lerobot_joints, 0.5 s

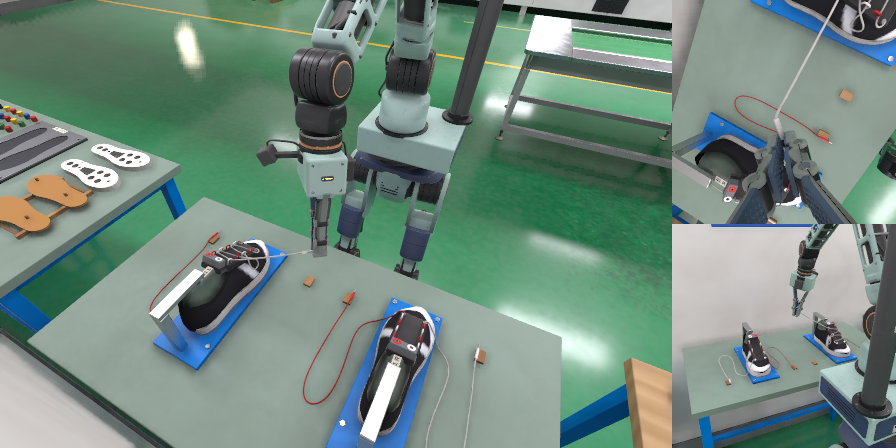R joints -7 21 -9 106 11 42 41, 548 12 252, 20 7 -98, -74 -64 -19, 4. Torso joints 431. Base. Camera 892 206 698, -64 -30 -71, -44 90 2
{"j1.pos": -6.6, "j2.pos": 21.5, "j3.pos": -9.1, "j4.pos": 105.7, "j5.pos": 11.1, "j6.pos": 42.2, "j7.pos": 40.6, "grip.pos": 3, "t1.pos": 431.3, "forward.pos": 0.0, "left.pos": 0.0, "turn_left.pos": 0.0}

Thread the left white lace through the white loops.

{"j1.pos": -12.4, "j2.pos": 23.9, "j3.pos": -2.5, "j4.pos": 89.1, "j5.pos": 2.1, "j6.pos": 65.9, "j7.pos": 26.7, "grip.pos": 0, "t1.pos": 431.3, "forward.pos": 0.0, "left.pos": 0.0, "turn_left.pos": 0.0}
